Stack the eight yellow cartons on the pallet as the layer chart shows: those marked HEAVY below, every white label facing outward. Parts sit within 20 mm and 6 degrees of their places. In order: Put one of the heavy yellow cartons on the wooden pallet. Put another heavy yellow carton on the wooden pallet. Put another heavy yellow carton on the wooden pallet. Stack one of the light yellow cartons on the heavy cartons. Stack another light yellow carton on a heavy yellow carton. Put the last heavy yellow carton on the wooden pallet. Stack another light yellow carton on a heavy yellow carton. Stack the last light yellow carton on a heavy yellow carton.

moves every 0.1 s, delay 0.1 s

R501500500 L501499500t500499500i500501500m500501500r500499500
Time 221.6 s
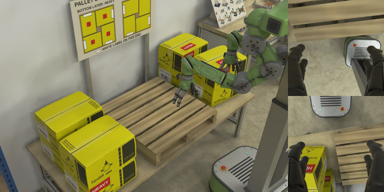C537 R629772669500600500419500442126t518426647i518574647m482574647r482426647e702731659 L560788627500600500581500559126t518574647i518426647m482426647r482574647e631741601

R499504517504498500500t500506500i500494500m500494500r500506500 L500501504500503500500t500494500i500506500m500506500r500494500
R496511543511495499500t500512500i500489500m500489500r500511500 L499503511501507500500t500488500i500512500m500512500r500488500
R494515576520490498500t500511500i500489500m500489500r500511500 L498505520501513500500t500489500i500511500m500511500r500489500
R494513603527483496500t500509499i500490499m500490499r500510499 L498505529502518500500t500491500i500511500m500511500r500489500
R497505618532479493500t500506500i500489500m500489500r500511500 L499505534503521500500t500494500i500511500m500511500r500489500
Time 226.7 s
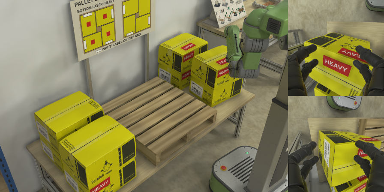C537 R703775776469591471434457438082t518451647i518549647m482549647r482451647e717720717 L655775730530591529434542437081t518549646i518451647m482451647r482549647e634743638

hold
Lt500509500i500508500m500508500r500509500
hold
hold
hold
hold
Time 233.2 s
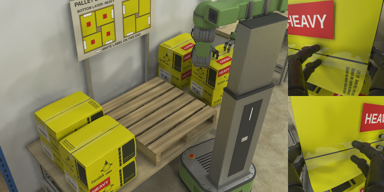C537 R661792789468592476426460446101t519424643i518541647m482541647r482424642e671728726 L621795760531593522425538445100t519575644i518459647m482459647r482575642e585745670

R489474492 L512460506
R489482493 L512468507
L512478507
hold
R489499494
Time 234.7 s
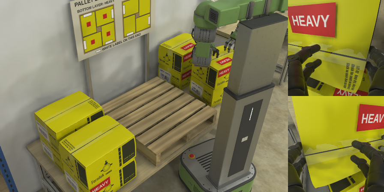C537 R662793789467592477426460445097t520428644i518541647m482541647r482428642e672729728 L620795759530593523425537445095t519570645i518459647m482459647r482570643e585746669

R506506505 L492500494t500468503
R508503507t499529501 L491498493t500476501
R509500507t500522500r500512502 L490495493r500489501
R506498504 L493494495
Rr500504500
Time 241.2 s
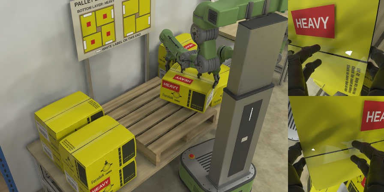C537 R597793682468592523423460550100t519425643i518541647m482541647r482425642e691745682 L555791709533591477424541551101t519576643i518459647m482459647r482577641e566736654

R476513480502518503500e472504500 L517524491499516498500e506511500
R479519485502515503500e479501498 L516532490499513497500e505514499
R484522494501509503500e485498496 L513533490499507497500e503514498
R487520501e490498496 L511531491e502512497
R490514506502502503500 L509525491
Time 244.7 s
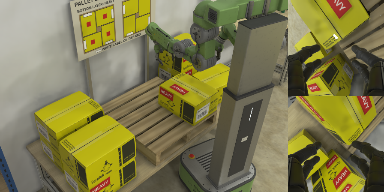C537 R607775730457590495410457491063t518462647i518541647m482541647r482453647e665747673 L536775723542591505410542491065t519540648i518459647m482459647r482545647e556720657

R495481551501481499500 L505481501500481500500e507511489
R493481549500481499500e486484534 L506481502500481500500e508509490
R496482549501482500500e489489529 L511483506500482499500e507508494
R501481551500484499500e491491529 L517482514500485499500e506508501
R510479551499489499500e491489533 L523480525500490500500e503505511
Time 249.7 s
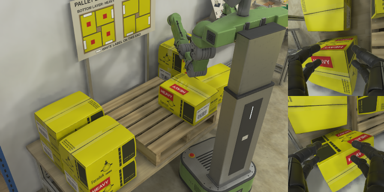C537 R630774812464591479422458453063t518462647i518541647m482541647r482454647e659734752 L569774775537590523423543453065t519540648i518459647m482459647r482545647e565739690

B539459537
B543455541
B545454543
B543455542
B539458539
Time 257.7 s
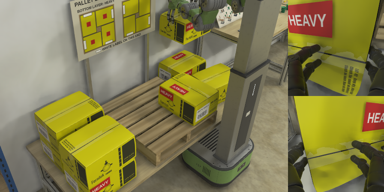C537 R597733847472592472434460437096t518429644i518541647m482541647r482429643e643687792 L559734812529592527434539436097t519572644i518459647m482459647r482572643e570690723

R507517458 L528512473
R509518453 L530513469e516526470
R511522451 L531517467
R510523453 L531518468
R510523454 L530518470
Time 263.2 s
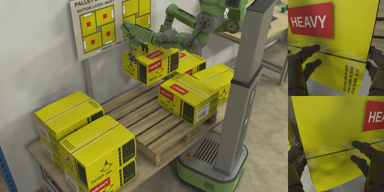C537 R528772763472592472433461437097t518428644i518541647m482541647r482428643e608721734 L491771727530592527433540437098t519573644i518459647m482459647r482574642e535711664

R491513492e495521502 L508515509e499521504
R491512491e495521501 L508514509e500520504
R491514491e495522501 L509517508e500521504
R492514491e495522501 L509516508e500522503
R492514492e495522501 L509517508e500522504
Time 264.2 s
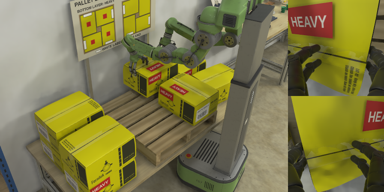C537 R528796763472592473433461437097t518428644i518541647m482541647r482428643e608745734 L491795727530592527433540437098t519573644i518459647m482459647r482574642e535735664

R491509492e495519502 L508511509e499519504
R491504492e495515502 L508506509e500515504
R491497492e495508501 L509499509e500509503
Le500502503
hold
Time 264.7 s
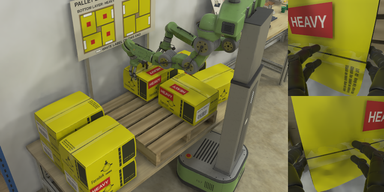C537 R528801763472592473433461437097t518428644i518541647m482541647r482428643e608752734 L490801727530592527434540437098t519573644i518459647m482459647r482574642e535742664

hold
hold
R492492490 L509495508
R497499485 L515501503
R503506480 L521508497
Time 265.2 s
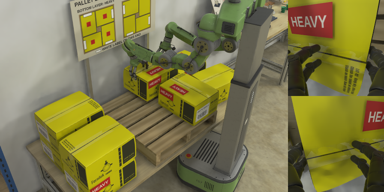C537 R529802762472592473433461437097t518428644i518541647m482541647r482428643e609753733 L491802727530592527433540437098t519573644i518459647m482459647r482574642e536743664

R504512478 L522515495
R502513481 L519517498
R497512486 L514514503
R493508490 L511510506
R490500492 L508502508
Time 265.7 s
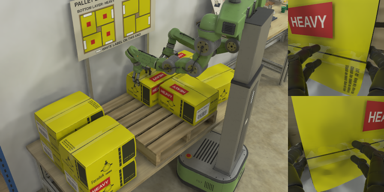C537 R533812758472592473433461437097t519428644i518541647m482541647r482429643e614758729 L496811722530592527433540437098t519573644i518459647m482459647r482574642e540749660

L509498509
R491497492497500504500
R491497492
hold
R492498492 L507498508
R498501498 L502501502
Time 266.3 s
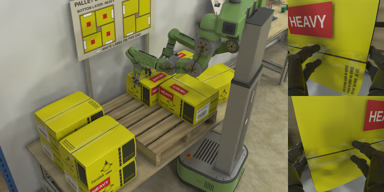C537 R533812758473592474432462437096t518429644i518541647m482541647r482429643e613758729 L496812722529592527433539437098t519573644i518459647m482459647r482573642e540749660

R506504504 L495505495
R512507509 L489508489
R514509511 L487509487t500477502
R514505511r500510501 L488505487
R512497509 L490497489r500495500
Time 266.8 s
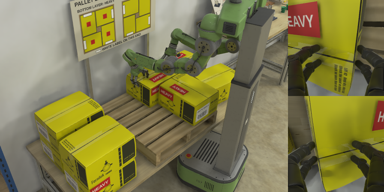C537 R539814763470591472434459437070t518456647i518542647m482541647r482452647e616759730 L490814717530591528434541438072t519546648i518458647m482458647r482548647e536749658

R508483505i500498500 L494483492i500503500m500503500
R503469503 L498469497
R500461508500496500500i500499500 L506460500500496500500i500501500m500501500
R499459517500492500500 L514459502500492500500
R496465528500487500500i500501500 L521465505500488499500i500499500m500499500
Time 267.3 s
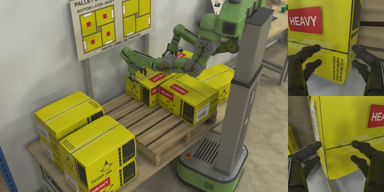C537 R541802767470591470436458436062t518462647i518541647m482541647r482455647e614753734 L489802715529591530436542435065t519540648i518460647m482460647r482545646e539745656

R495474533500485500500 L525474507500486499500
R493480532500485500500 L525481509500486499500
R495484526500488499500 L522485507500487499500
R497489514500493500500 L514491504
R500495504 L506496500
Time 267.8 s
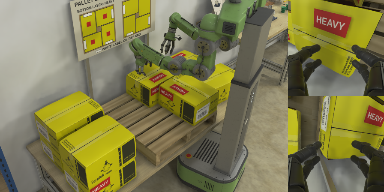C537 R538791782478590464453457423063t518462647i518541647m482541647r482455647e604742748 L500790719521591536453542422065t519540648i518459647m482459647r482545646e550746652

L501499499500500499500
R500499499501500500500 L500499499
hold
hold
hold
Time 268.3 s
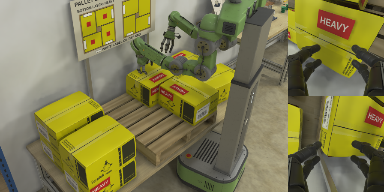C537 R538790782478591464454458422063t518462647i518541647m482541647r482455647e604742748 L501790719522591536454542422065t519540648i518459647m482459647r482545646e550745652

R502499499
R502498498
L501499499
hold
hold
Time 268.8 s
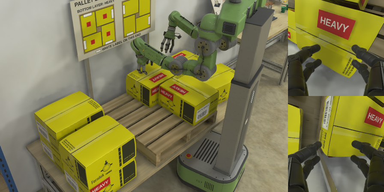C537 R538790782478591464454458422063t518462647i518541647m482541647r482455647e604742748 L501790719522591536454542422065t519540648i518459647m482459647r482545646e550745652

hold
B501494495
B504482487
B507468477
R503501505 B509456469
B510447462
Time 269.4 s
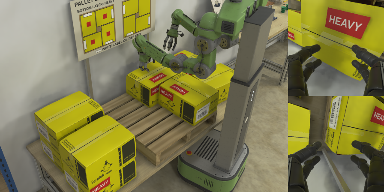C537 R549790797476591466449458425063t518462647i518541647m482541647r482455647e613742760 L508790736524590536449543425065t519540648i518459647m482459647r482545646e553745668

L503499502 B510441458
B511439457
B510441458
B510447461
B508454466
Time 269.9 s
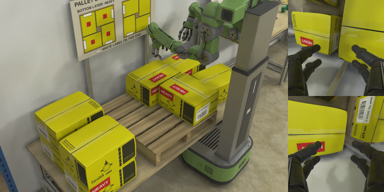C537 R583790836471590469439457433063t518462647i518541647m482541647r482455647e641742788 L534790782529591531439542433065t519540648i518459647m482459647r482545646e568745706

B507465475
B504478484
B502491493
hold
hold
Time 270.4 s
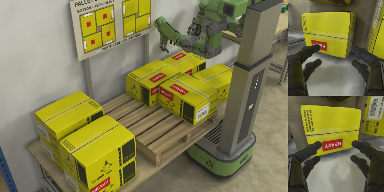C537 R596790847469591471435457437063t518462647i518541647m482541647r482455647e651742797 L544790796530591529435542437065t519540648i518459647m482459647r482545646e574745719

hold
hold
hold
hold
hold
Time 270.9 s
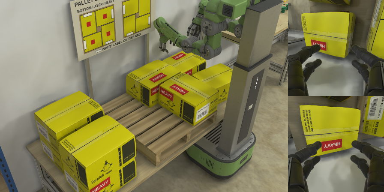C537 R596790847469591471435458437063t518462647i518541647m482541647r482455647e651742797 L544790796530591529435542437065t519540648i518459647m482459647r482545646e574745719

hold
R502510502 L503511502
R506523506 L506523506
R509533510 L509532510
R509536512 L509535512
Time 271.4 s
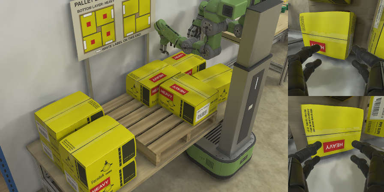C537 R598798849470590470435457437063t518462647i518541647m482541647r482455647e651746799 L546798798531591529435542437065t519540648i518459647m482459647r482545646e575749720

R510537512 L510538511
R510537511 L510538510
R508533509501500500500 L509533509
R507528508 L507528508
R504516505 L505516505
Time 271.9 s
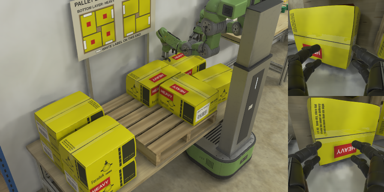C537 R602816855470590470435457437063t518462647i518541647m482541647r482455647e652751804 L550816804531591529435542437065t519540648i518459647m482459647r482545646e576754723

R502506501
hold
hold
hold
R500499499
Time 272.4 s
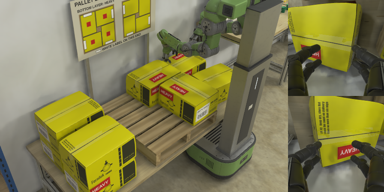C537 R603818856470591471435458437063t518462647i518541647m482541647r482455647e652752804 L551818804531591529435542437065t519540648i518459647m482459647r482545646e576755723

hold
R500499500 L500499500
hold
L500499499
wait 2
R503511499 L501511500
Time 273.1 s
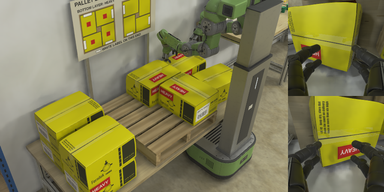C537 R602818856470591471435458437063t518462647i518541647m482541647r482455647e652751804 L550818805531591529435542437065t519540648i518459647m482459647r482545646e576755723

R505523498500501500500 L501524502500501500500
R505532498 L502534502
R503534499501502500500 L502534502501501501500
R503534499 L502534500
R502530499 L501530500
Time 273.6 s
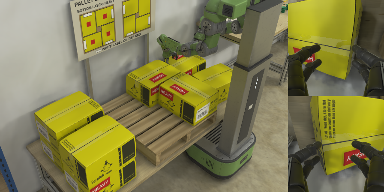C537 R604832856469591471434458438063t518462647i518541647m482541647r482455647e652755805 L551832806531591529434542438065t519540648i518459647m482459647r482545646e574758726

R501524499 L501525499500500500500
R499519498 L501519500
R494512494 L505512504
R489505489 L510506508
R487500485 L513500510
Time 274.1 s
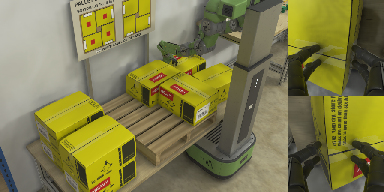C537 R603842855469591471434458438063t518462647i518542647m482541647r482455647e650756807 L552842807531591529434542438067t519542648i518459647m482458647r482545646e573758729

R485497484i500499500 L516498512i500501500m500501500
R481496480r500501500 L521496517
R477495477 L524495520
R481497480 L521496517
L516497512
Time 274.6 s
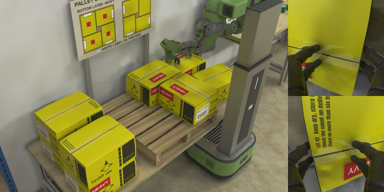C537 R597840849472592474433461437091t518434645i518541647m482541647r482433644e649758800 L558841812528592525432538437092t519567645i518459647m482459647r482568643e576757733

hold
hold
R491492490 L510491508
R491484490 L510482508
R491472491 L509469508
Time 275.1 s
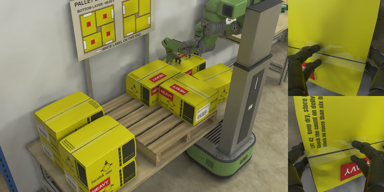C537 R597839848472592473433461437095t518430644i518541647m482541647r482429643e649759799 L559840813529593525432538437096t519572644i518459647m482459647r482572642e576757732

R491460492 L508456509
R491451491 L508446509
R491446491 L508441509
R491443492 L507437511
R490443493 L507438511
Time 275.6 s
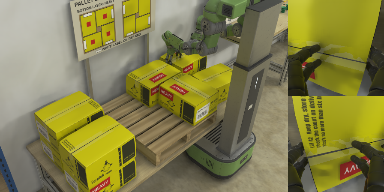C537 R597819848471592473433461437095t518429644i518541647m482541647r482429643e651754796 L559821812529592526433539437097t519572644i518459647m482459647r482572642e578753728

R490448493 L508442510
R491456492 L508450508
R491471492 L509466508
hold
hold
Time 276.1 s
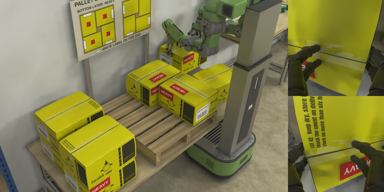C537 R597801848471592473433461437095t518430644i518541647m482541647r482429643e651748796 L559802813529592526433539437097t519573644i518459647m482459647r482572642e578748728

hold
R490493492
R491490491 L509486508
R491485491e498494500 L509480507e501491504
R491479492e497488501 L509473508e501485504
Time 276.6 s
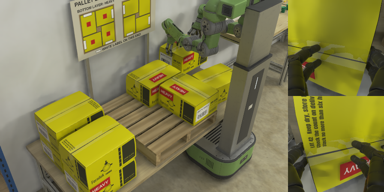C537 R597800848472592472433460437095t518430644i518541647m482541647r482429643e651747796 L559801813530592526433539437097t519573644i518459647m482459647r482572642e578747728

R490473492e497483502 L509469508e500481504
R490474492e497482501 L509470508e500481505
R490477492e497483501 L509473508e500482505
R491479492e497484501 L509475508e500483505
R491479492e498484500 L509475508e501483504
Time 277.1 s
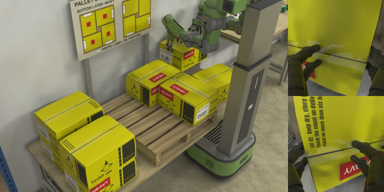C537 R597791848471592472433460437095t518430644i518541647m482541647r482429643e651739797 L559792813530592526433539437097t519573644i518459647m482459647r482572642e578739728

R490478492e497484501 L509474508e501482504
R490479491e497484501 L509474507e500482504
R490479491e497484501 L509475507e501482504
R491479491e497484500 L509475507e501482504
R491479492e497484501 L509475508e501482504
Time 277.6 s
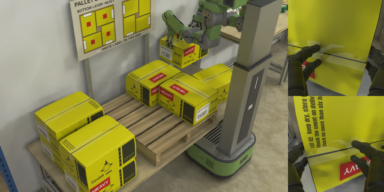C537 R597783848471592472433460437095t518430644i518541647m482541647r482429643e651731797 L559784813530592526433539437097t519573644i518459647m482459647r482572642e578731728

R491479492e497484501 L509475508e501483504
R490479492e497484501 L509474508e501483504
R490478492e497484501 L509474507e501483504
R490479492e497484500 L509474507e501483504
R491479491e497484500 L509475507e501483504
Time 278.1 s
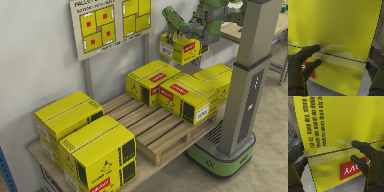C537 R597775848471592472433460437095t518430644i518541647m482541647r482429643e651723797 L559776813530592526433540437097t519573644i518459647m482459647r482572642e578723728

R491478491e497484501 L509474508e501482504
R491478492e497484501 L510474508e500482505
R490479492e497485501 L510475508e501482504
R490479492e497484501 L509475507e501483504
R490479491e497484501 L509474507e500483504
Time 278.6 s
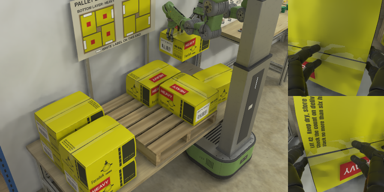C537 R597768848472592472433460437095t518429644i518541647m482541647r482429643e651715797 L559769813530592526433539437097t519573644i518459647m482459647r482572642e578715728

R491479491e497484500 L509474508e500483504
R491480491e498485500 L509476508e501483504
R491479492e497484501 L509476507e501483504
R490479492e496484502 L509475507e501482504
R490479492e497484501 L509475507e501483504
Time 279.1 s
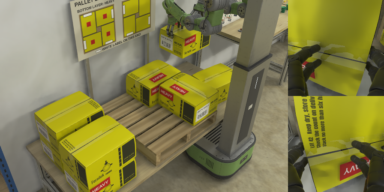C537 R597760848471592472433460437095t518430644i518541647m482541647r482429643e651708797 L559761813530592526433540437097t519573644i518459647m482459647r482572642e578707728

R491483491e497487500 L509479507e501485504
R491489491e498491500 Le501489504
Re497497501
hold
L509489508
